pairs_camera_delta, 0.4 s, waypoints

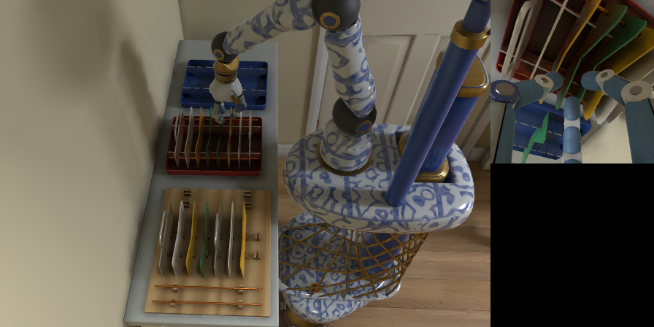R -58 -145 1340, -4 59 81, -100 -6 0, 23, tips 0 -20 147, 17 9 147, -17 10 146. Base. Camera 1143, -2 -60 -80

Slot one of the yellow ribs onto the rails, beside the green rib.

position x=+19 y=+120 z=-91 rotation rx=-0.4 ry=-1.3 rz=+0.6 thumb thumb_x=+0 thumb_y=+0 thumb_z=+0 index index_x=+0 index_y=+0 index_z=+0 middle middle_x=+0 middle_y=+0 middle_z=+0 | base forward=+0 left=+0 turn_left=+0.0
